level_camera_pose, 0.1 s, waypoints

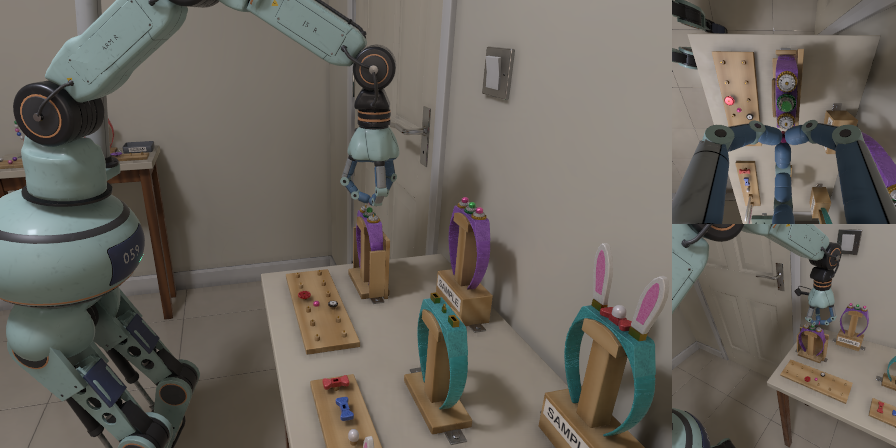R 68 330 893, 0 100 0, 96 0 -29, 6, tips 0 -11 133, 10 5 133, -11 5 132. Base. Camera 526, 0 39 92, 100 1 0
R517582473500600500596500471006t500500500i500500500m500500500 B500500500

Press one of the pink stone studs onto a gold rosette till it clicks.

R517584473500600500596500471000t500506496i491494493m508495494
